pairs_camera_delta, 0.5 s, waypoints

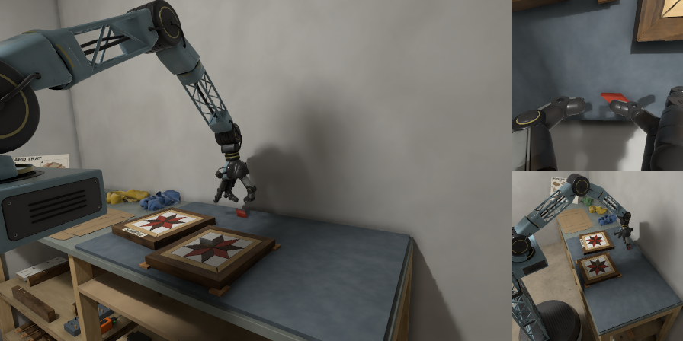R -60 128 1184, 18 97 17, -74 2 67, 38, tips 0 -32 158, 30 122 159, 0 29 161, -30 125 157. Base. Camera 420, -4 -98 -17

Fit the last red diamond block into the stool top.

position x=-4 y=+2 z=+45 rotation rx=-4.3 ry=-50.8 rz=-0.7 thumb thumb_x=+0 thumb_y=+0 thumb_z=+0 index index_x=+0 index_y=+3 index_z=-3 middle middle_x=+0 middle_y=+0 middle_z=+0 ring ring_x=+0 ring_y=+0 ring_z=+0
